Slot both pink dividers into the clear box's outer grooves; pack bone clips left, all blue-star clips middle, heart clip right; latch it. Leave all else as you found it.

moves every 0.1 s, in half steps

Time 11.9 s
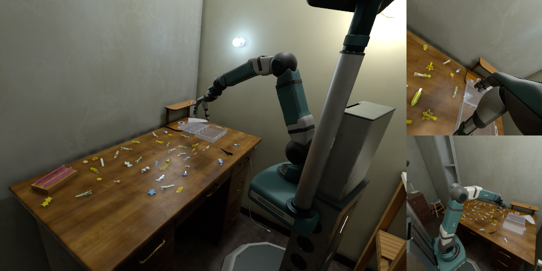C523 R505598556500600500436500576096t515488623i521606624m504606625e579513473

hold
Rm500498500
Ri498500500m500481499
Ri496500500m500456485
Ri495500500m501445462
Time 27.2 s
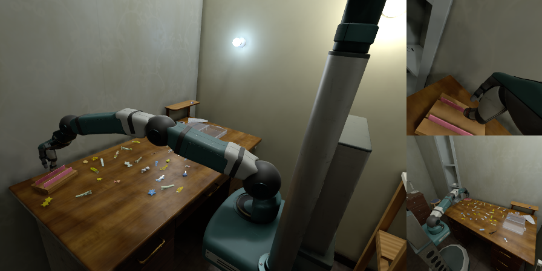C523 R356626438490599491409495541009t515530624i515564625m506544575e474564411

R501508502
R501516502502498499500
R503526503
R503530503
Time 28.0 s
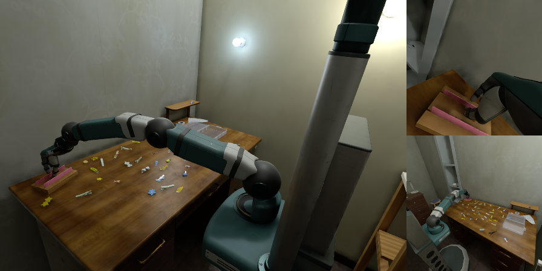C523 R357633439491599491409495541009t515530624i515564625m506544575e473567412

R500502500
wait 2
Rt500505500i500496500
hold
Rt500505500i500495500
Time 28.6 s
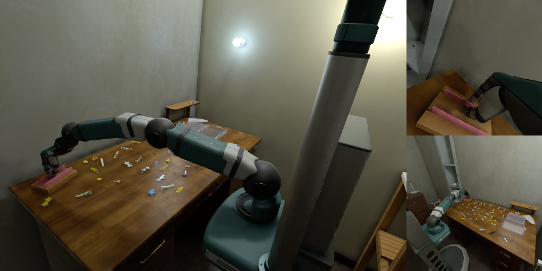C523 R357633439490599491409495541004t515533624i515561625m506544575e473567412

Rt500505500i500495500
Rt500504500i500495500
Rt500504500i501495500
Rt500504500i501495500
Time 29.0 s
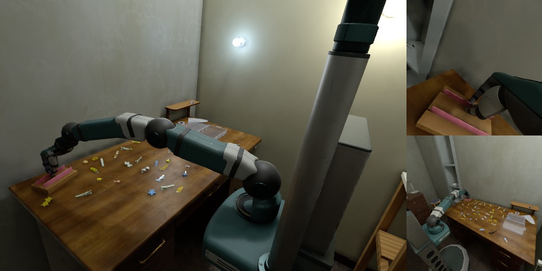C523 R357633439490599491409495541000t515538624i516555626m506544575e473567412

Rt500505500i501495500
R500498500t500502500i500497500
R500492500t501504498i501495498m500500498
R500484500t501504498i501494498m500500497
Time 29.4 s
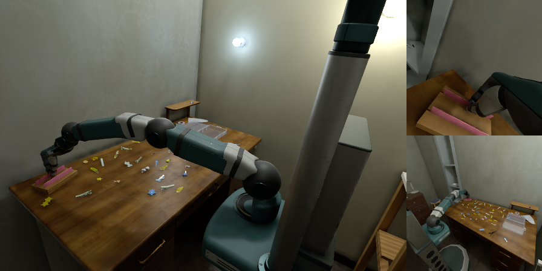C523 R357632439491599491409495541000t515539625i517553626m506544574e473567412

R500474500t501507498i501493498m500500497
R500468500m500500497
R500464500m500500497
R500466500t500507498m500500497
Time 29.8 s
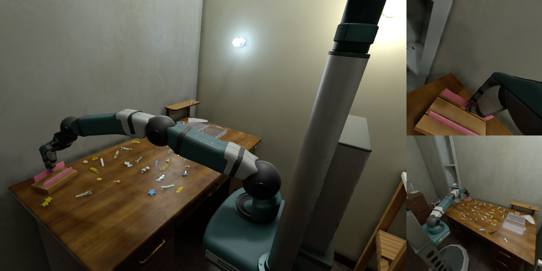C523 R357626439490599491409495541000t515540625i517552626m506544570e474564411

R500472500
R500482500m500500497
R500488500
R500492500
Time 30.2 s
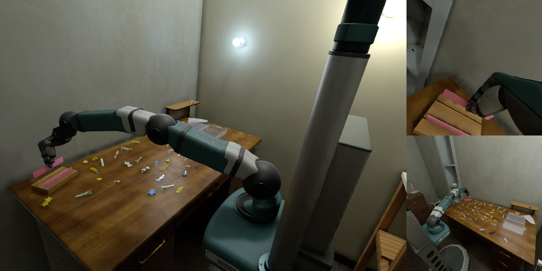C523 R357622439490599491409495541000t515540625i517552626m506544567e474563411

hold
hold
hold
Rt501506498i501495498m499498500
hold
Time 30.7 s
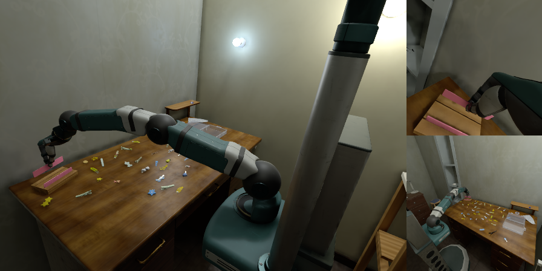C523 R356622439490599491409495541000t515540625i517552626m506543566e474563411

hold
Ri500497499m500499499
hold
Rt500505499i500499500
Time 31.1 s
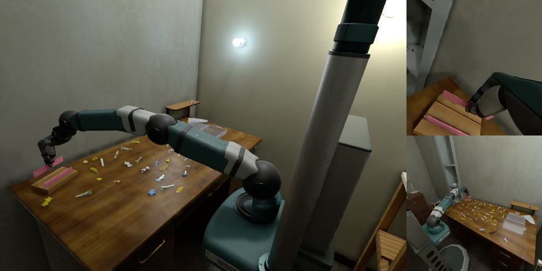C523 R356622439490599491409495541000t515538625i517550625m505541566e474563411

hold
hold
Rm500499499
hold
hold
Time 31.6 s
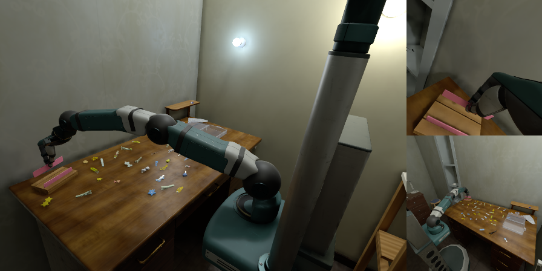C523 R356622439490599491409495541000t515539625i517552626m505541565e474563411

R514500520500502500500m500500499
R528500542500506500500
R546498569500512500500
R554500585499516498500
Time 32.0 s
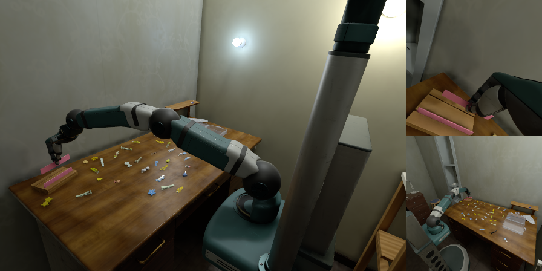C523 R361622446490599492411495544000t515539625i517552626m505541564e477557414

R561500593498518501500
R560500596498518501500
R563498596500516500500
R562500597500516500500
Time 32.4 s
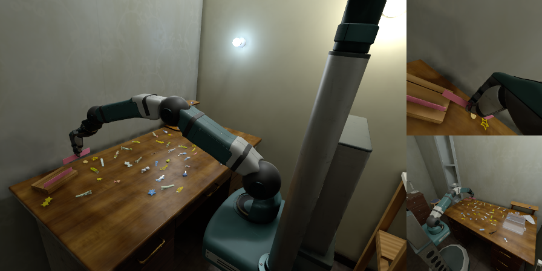C523 R373622465489599492417495555000t515539625i517552626m505541564e483550421

R563500599500518500500
R562500597500518500500
R565498595500518500500
R571500589499518498500
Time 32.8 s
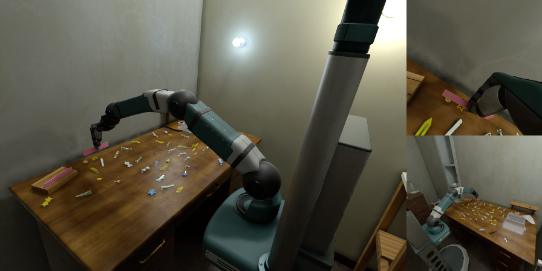C523 R386622484487599493424495565000t515539625i517552626m505541564e489546428

R578498586500518500500
R583500582500518500500
R586500576500518500500
R588500575500518500500
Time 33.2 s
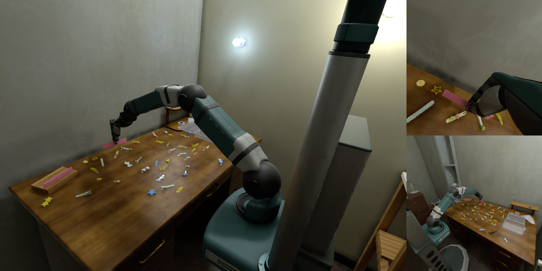C523 R402622501486599495433495574000t515539625i517552626m505541564e497542433

R589500574500518500500
R589500574500518500500
R589500571500518500500
R589502571500518500500
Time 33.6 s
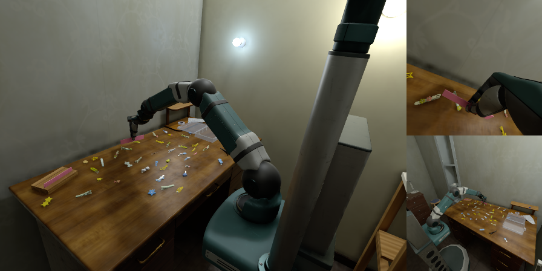C523 R420622515485599496443495582000t515539625i517552626m505541564e504538438

R587516571500518500500
R579532564499516498500
R552544542499510498500
R524550519500506500500
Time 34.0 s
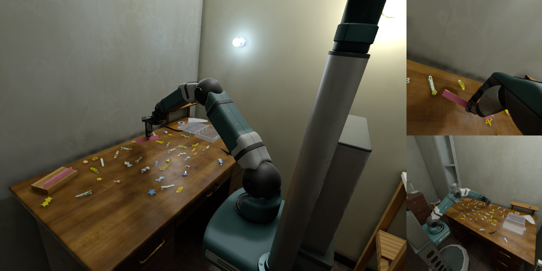C523 R434627528485599497452495588000t515539625i517552626m505541564e509539443

R507544505
R503532503
R501520502
R500514500
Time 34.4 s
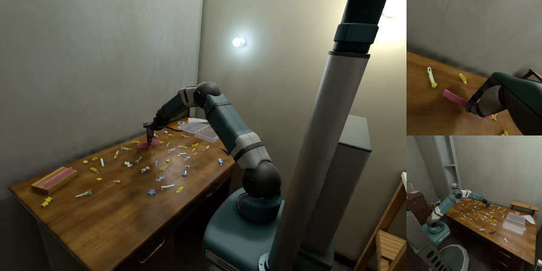C523 R435634528484599497453495588000t515539625i517552626m505541564e508542445

R502508499498504504500
R503502500495512507500
R504500502490520513500
R504500502489526518500
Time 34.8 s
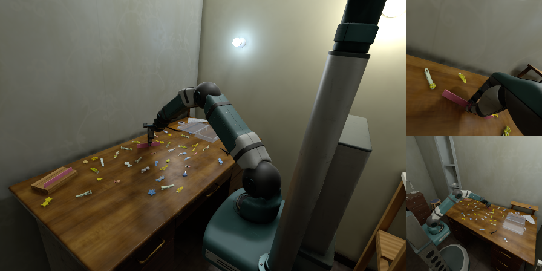C523 R435635528479598495460496592000t515539625i517552626m505541564e508542446

R506500500490528522500
R504500499490530525500
R504502499490530525500
R507504499491528526500
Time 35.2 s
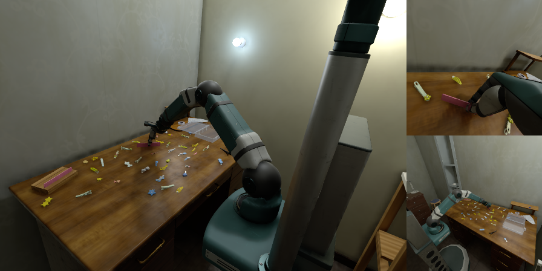C523 R436635528462592494481499598000t514539625i517552626m505541564e510540445

R507504499492528528500
R506502498493528529500
R506502498493526529500
R506504498495526531500
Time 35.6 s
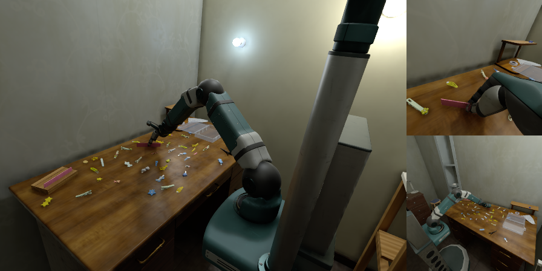C523 R436635528444583499500502600000t514539625i517552626m505541564e511539445

R506504498496524532500
R506506498499522533500
R506504498501518528500
R503504497500512521500
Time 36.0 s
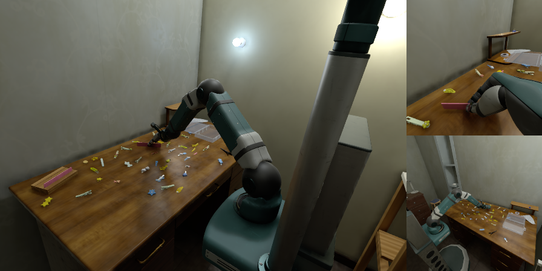C523 R437636528427568507515505599000t514539625i517552626m505541564e511539445

R502502499500508516500
R500502500499506511500
hold
hold
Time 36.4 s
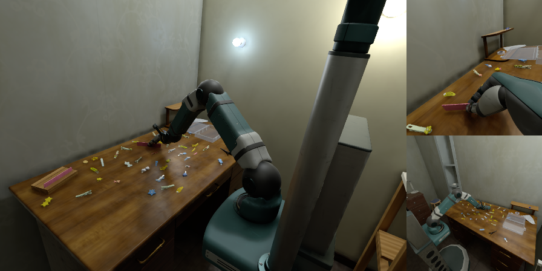C523 R437636528422562510519507598000t514539625i517552626m505541564e510540445

R502502499501500502500
hold
R500496500
R498486501
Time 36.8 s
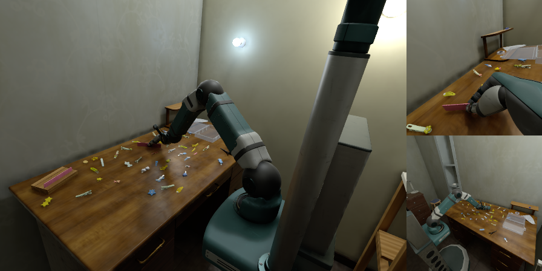C523 R437636528422562511519507598000t514539625i517552626m505541564e510540445

R500476500
R500468500
R500454500
R500442500
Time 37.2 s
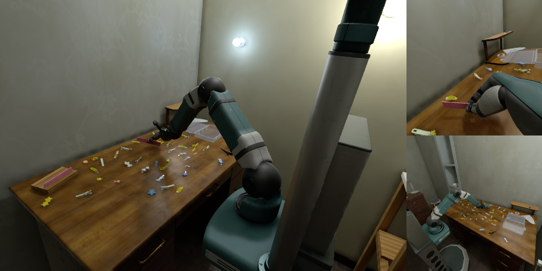C523 R437630528422562511519507598000t514539625i517552626m505541564e512536443

R500446500
R500458500
R500474500
R500480500
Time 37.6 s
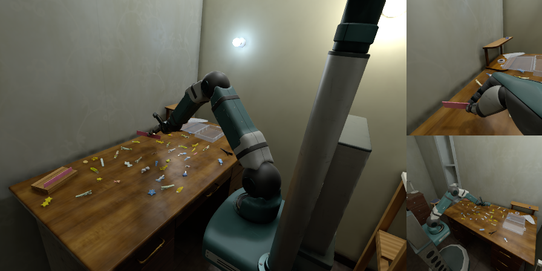C523 R437620528422562511519506598000t514539625i517552626m505541564e515531440

R500488500
R500492500
R500496500
hold
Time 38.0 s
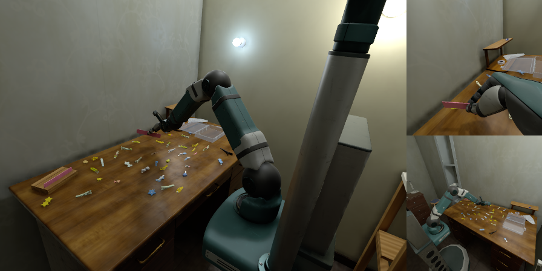C523 R437619528422562511519507598000t514539625i517552626m505541564e515530439

hold
hold
R519500510499504498500
R541498523499508498500
R566498538499512498500
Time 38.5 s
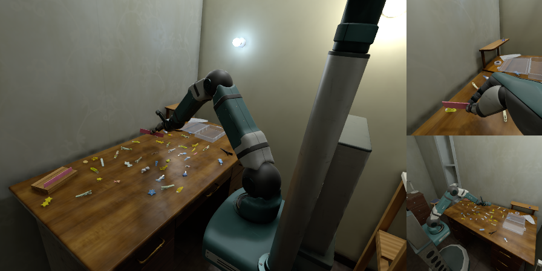C523 R442618531423562513522507597000t514539625i517552626m505541564e517530440

R584498546500514497500
R595498553500516497500
R596496555499518498500
R596498555499518498500
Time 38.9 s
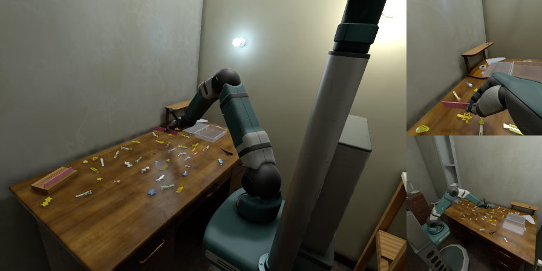C523 R461618542425563521533507594000t514539625i517552626m505541564e523529443

R596498555499518498500
R596498555497516497500
R596498555497516497500
R596498555499516498500
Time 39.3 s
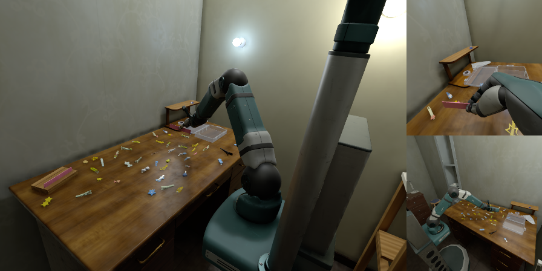C523 R480618553429565529544508589000t514539625i517552626m505541564e530529446

R598498556499518498500
R598498556499516498500
R596498555497516497500
R596498555497516497500
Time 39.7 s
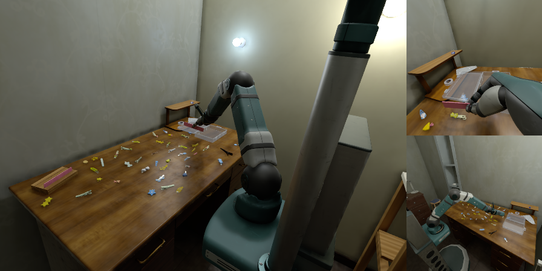C523 R499617564434566536554509584000t514539625i517552626m505541564e536531450

R596500555499516498500
R596506555499516498500
R591514551499514498500
R569528538499510498500
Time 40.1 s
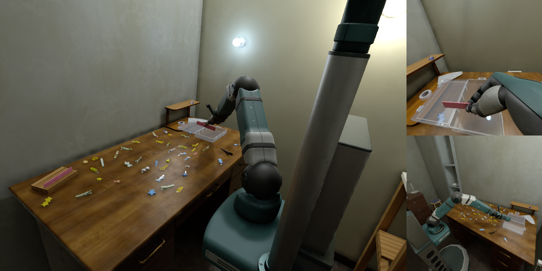C523 R515619574438567541562509578000t514539625i517552626m505541564e543535455

R542540522500506500500
R521536509
R507524502
R503514500500500500500
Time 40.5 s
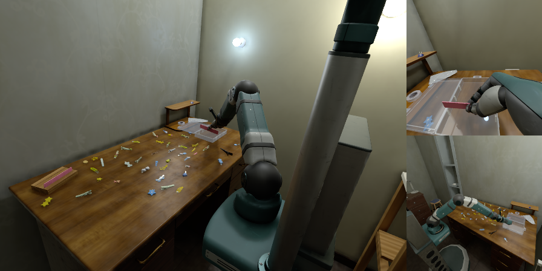C523 R521626577440567543564509576000t514539625i517552626m505541564e544539459

R500510500
hold
R500504500
hold
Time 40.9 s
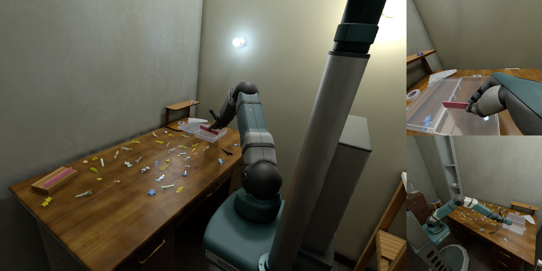C523 R521627577440567543564509576000t514539625i517552626m505541564e544540459

hold
hold
R505496509
R511494519499502498500
R517492533497504500500
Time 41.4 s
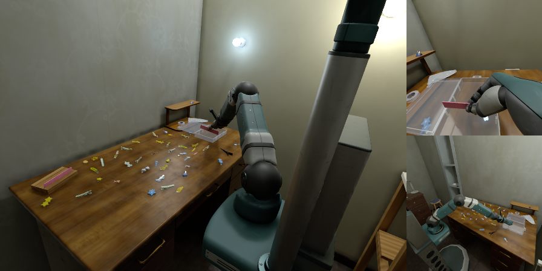C523 R522626579440568543564509576000t514539625i517552626m505541564e545541460

R525490545497506500500
R532494559496506501500
R537498565496506501500
R533504561497506500500
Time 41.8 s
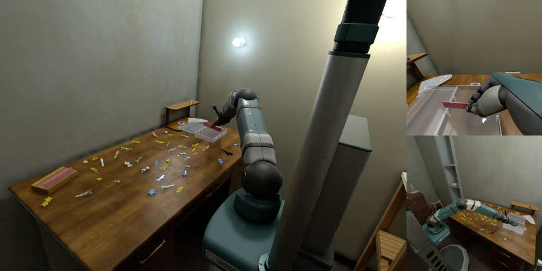C523 R527625590441569543567512573000t514539625i517552626m505541564e547550465

R529506546497504500500
R519506531
R511504519500502500500
R506502510
